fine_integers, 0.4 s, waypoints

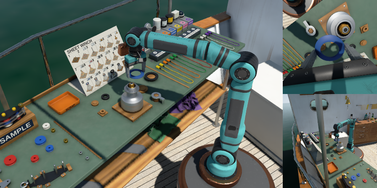R 531 313 205, 0 -1 -100, 2 100 -1, 90. Base. Camera -597 1037 1168, 64 -43 -64, -56 -83 0
53101,31289,20463,346,31400,-134,8998,0,0,0

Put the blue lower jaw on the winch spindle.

48700,37057,18816,343,31452,-55,8003,-4,-6,-1
